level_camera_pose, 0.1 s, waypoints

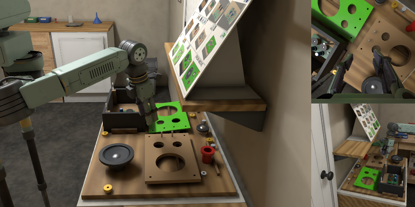R -31 441 820, 16 97 17, 58 5 -81, 55. Base. Camera 590, 0 44 90, 100 0 0
R492610455516597517558505419055 B500500500

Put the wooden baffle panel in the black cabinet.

R505623439513599505538499408055
